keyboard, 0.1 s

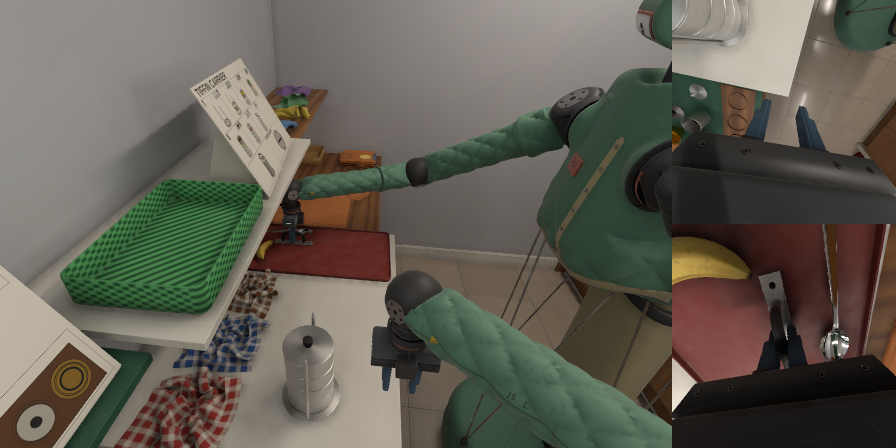R -149 802 1134, 0 100 -1, 10 1 100, 11. L 126 593 391, 0 100 0, 99 0 -12, 36. Base. Camera 827, 1 54 84, 100 -2 0

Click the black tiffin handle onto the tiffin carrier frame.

R> d4 r8 s3 x11
